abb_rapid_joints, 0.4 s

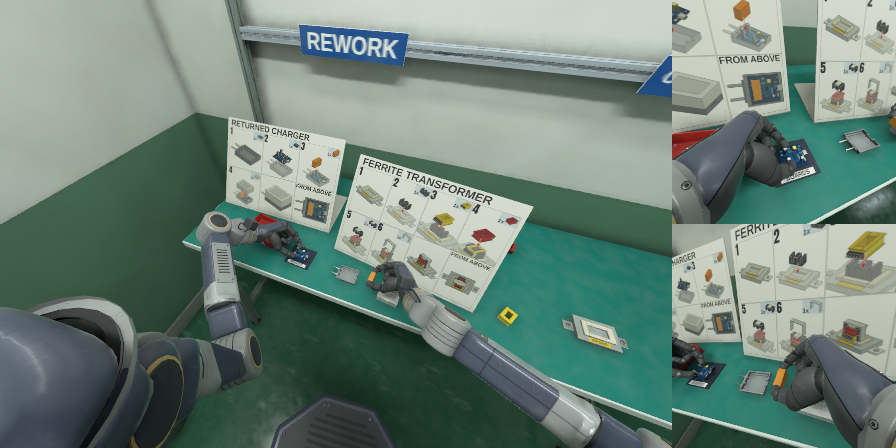R joints 61 43 -117 106 -4 -36 114, 457 2 55, 17 75 -64, 98 -22 0, 15, tips 16 27 124, 16 67 125, 7 45 63, -10 43 56, -22 42 51. L joints 20 23 15 76 46 -91 -26, 508 245 32, -11 -64 -76, -99 17 0, 10, tips 15 -28 124, 16 -64 125, 6 -44 71, -10 -40 63, -21 -39 56. Torso joints 582. Base. Head 14 48. Camera 110 19 642, 65 16 -75, 24 -97 0
T_ROB_R: MoveAbsJ [60.7,43.3,-117.0,106.2,-4.2,-36.0,113.8], vmax, fine, tool0;
T_ROB_R: g_MoveTo 14.5;
T_ROB_R: Set_thumb [15.6,26.5,124.3];
T_ROB_R: Set_index [15.5,67.2,125.1];
T_ROB_R: Set_middle [6.5,45.0,62.8];
T_ROB_R: Set_ring [-10.1,43.2,55.8];
T_ROB_R: Set_little [-22.0,42.1,50.7];
T_ROB_L: MoveAbsJ [19.8,23.3,14.9,75.7,46.3,-90.7,-25.9], vmax, fine, tool0;
T_ROB_L: g_MoveTo 10.4;
T_ROB_L: Set_thumb [15.1,-28.4,124.0];
T_ROB_L: Set_index [15.5,-63.9,125.1];
T_ROB_L: Set_middle [6.4,-43.7,70.6];
T_ROB_L: Set_ring [-9.7,-39.6,63.0];
T_ROB_L: Set_little [-20.7,-39.0,56.3];
Set_torso [582.3];
Set_base [0.0,0.0,0.0];
Set_head [13.9,48.1];

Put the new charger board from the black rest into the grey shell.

T_ROB_R: g_MoveTo 0.0;
T_ROB_R: Set_thumb [16.2,36.6,122.2];
T_ROB_R: Set_index [16.3,57.6,122.7];
T_ROB_R: Set_middle [6.6,45.0,62.7];
T_ROB_R: Set_ring [-10.2,43.5,55.7];
T_ROB_R: Set_little [-21.6,42.1,50.6];
T_ROB_L: MoveAbsJ [19.8,23.4,14.9,76.1,46.3,-91.0,-25.5], vmax, fine, tool0;
T_ROB_L: g_MoveTo 0.0;
T_ROB_L: Set_thumb [15.3,-32.9,123.0];
T_ROB_L: Set_index [15.4,-59.3,124.1];
T_ROB_L: Set_middle [6.5,-43.7,66.6];
T_ROB_L: Set_ring [-9.7,-40.1,59.4];
T_ROB_L: Set_little [-20.8,-39.5,54.1];
Set_base [0.1,0.1,0.0];
Set_head [13.8,48.1];
